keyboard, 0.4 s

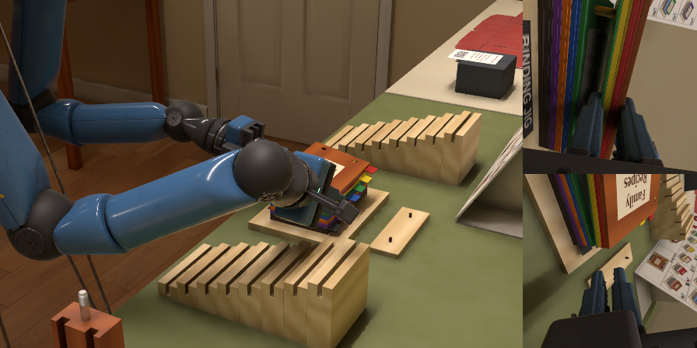R 100 560 1043, 46 58 68, 32 -82 48, 10. L 45 573 1188, 84 18 -51, 16 -98 -9, 19. Base. Camera 1476, 0 44 90, 100 1 0

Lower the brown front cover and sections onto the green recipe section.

L> a3 f2 q1 z11
